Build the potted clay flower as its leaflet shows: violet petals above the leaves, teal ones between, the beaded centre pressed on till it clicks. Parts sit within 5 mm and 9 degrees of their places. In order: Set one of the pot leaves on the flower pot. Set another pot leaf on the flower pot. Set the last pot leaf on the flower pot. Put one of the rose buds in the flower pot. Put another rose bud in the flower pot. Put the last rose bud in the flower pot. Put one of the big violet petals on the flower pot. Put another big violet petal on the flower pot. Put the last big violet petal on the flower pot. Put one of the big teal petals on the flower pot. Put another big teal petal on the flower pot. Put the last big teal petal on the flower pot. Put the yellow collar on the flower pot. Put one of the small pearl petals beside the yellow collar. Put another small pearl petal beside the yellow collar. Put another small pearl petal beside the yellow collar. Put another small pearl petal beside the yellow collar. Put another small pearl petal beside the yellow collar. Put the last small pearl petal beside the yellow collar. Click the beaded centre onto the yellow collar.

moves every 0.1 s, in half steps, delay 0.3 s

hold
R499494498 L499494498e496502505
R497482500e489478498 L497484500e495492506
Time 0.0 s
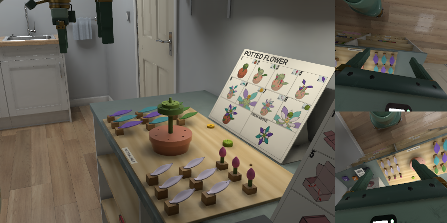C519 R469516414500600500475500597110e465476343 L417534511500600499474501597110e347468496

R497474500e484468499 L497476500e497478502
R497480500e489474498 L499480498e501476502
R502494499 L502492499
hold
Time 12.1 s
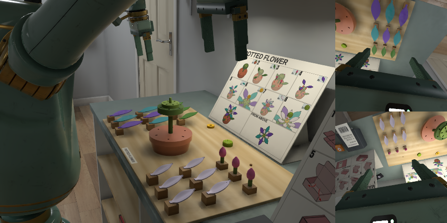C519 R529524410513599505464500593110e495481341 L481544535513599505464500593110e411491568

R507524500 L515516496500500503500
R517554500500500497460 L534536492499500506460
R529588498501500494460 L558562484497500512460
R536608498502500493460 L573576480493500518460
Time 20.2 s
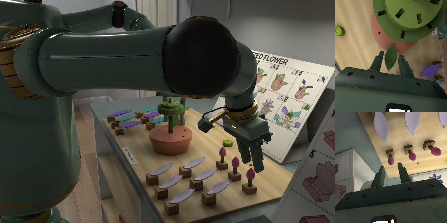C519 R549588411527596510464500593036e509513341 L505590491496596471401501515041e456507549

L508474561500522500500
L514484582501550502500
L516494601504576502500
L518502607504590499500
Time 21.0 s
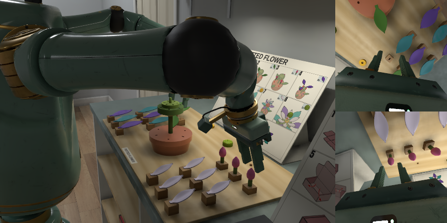C519 R549588411527596510464500593036e509513341 L510585521481596480431501573047e454513553

L510524550503522500500
L505516524
hold
L500500500
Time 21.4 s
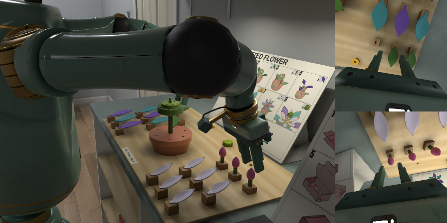C519 R549588411527596510464500593036e509513341 L513588537476596489463501593047e456518552

hold
hold
hold
L498514501500498500500
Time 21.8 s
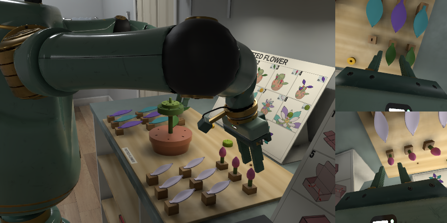C519 R549588411527596510464500593036e509513341 L514590539476597490464500593047e457520551

L498528501
L498536501500498500500
L500530500
L499520498
hold
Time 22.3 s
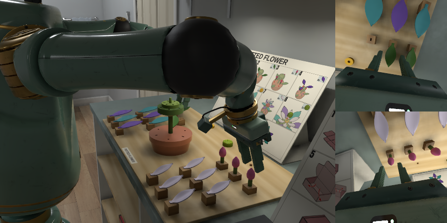C519 R549588411527596510464500593036e509513341 L514594539476596490463500593047e457523551

hold
L500498500500500500476
hold
hold
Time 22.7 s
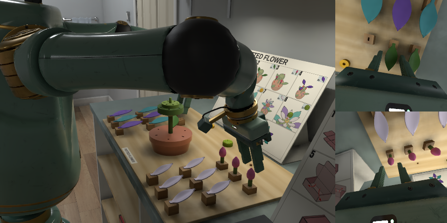C519 R549588411527596510464500593036e509513341 L514598539476597490462500593047e457525550

hold
hold
hold
L500480500
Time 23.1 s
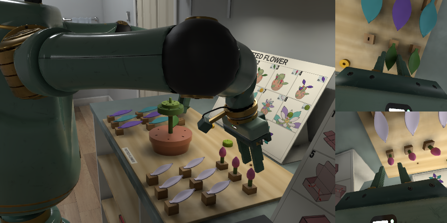C519 R549588411527596510464500593036e509513341 L514598539476596490462500593029e458525550

L500462500
L500452497
L502452486500502500500
L512454453500512500500e516468481
L524462419500524500500e530472460
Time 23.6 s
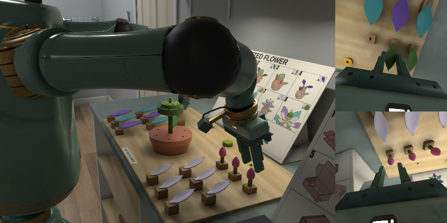C519 R549588411527596510464500593036e509513341 L514592539476597490463500593029e457521551

L530474393500536500500
L530486383502546499500
L523494380500552497500
L514494379499554498500
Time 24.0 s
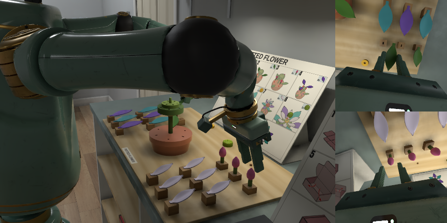C519 R549588411527596510464500593036e509513341 L518584524475597494478500597029e463516544

L503494378499556498500
L498494377499556498500
L493496378499554498500
L492496376499552498500
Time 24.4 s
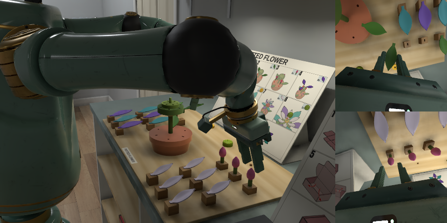C519 R549588411527596510464500593036e509513341 L522583499476597504517500599029e471516529

L492498379499544498500
L490500380499538498500
L492512406499524498500
L495518436499512498500
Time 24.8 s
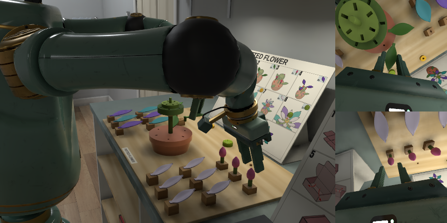C519 R549588411527596510464500593036e509513341 L520582473480597512551500586029e477517513

R498498501 L497514470
hold
hold
hold
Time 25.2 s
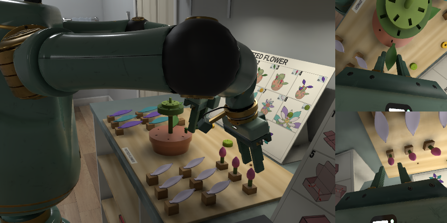C519 R549588411527596510464500593036e509513341 L519585458482597514561500579029e479520501

hold
hold
L501500502
hold
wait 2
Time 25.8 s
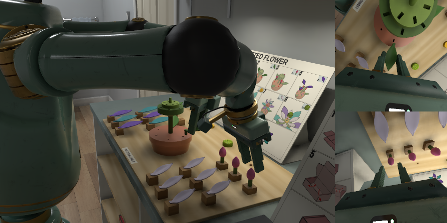C519 R549587411527596511464500593036e509513341 L519585458482597513561500579029e479520502

L489502506500500503500
L483506510498500504500
L486506511
L495506504
L499506498
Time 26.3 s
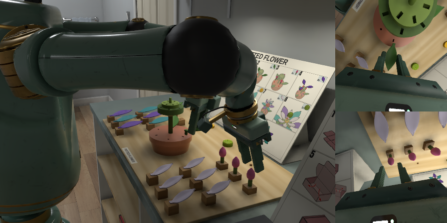C519 R549587411527596511464500593036e509513341 L519585458481597513561501579029e479520502

L499508498
L498510501
L498510501
hold
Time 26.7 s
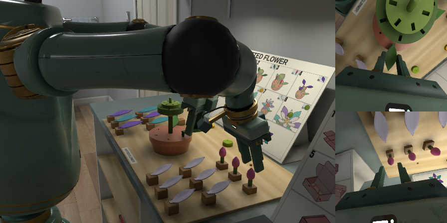C519 R549587411527596511464500593036e509513341 L517587459480597513561502579029e478521504

hold
hold
L498506501
L500512500
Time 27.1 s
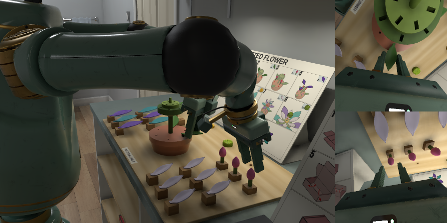C519 R549587411527596511464500593036e509513341 L517589460480597513561502579029e478522504

L500510500
L498504501501498502512
hold
L499500498500500500500
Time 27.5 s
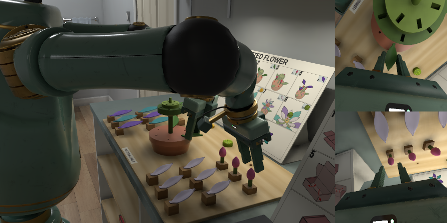C519 R549587411527596510464500593036e509513341 L517590460480597512561502579029e478523504

hold
L500496497
L510486493
L523472490500500500506
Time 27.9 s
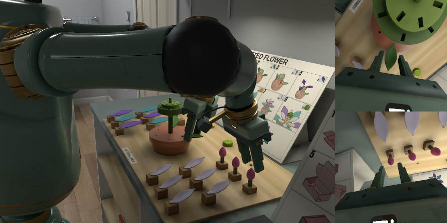C519 R549587411527596510464500593036e509513341 L517591460479597513561503580041e479524504

L533460500500494500500
L534454525502490499500
L518468567502480499500
L495486604502472499500
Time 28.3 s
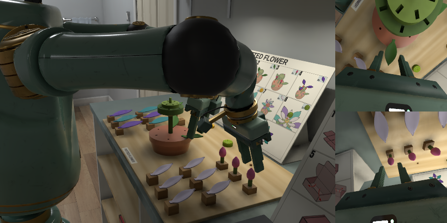C519 R549587411527596510464500593036e509513341 L521586459479597512559503580047e479522499

L481500622500466500500e481480614
L477504622500462500500
L476506621500460500500
L474508619501458502500
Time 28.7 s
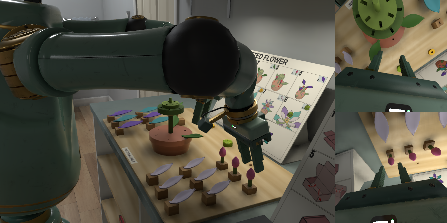C519 R549588411527596511464500593036e509513341 L523582474478597510547501588047e478519508

L476508621501456502500
L476506621501454502500
L476506618501456502500
L476506618501458502500
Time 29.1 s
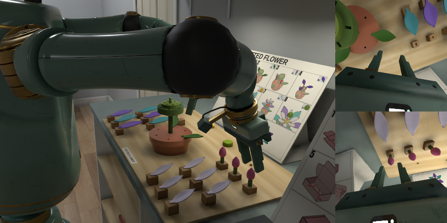C519 R549587411527596511464500593036e509513341 L518584502476597503515501599047e468516535

L476506618501460502500
L477506620501462502500
L477508620501468502500
L478512614501474502500
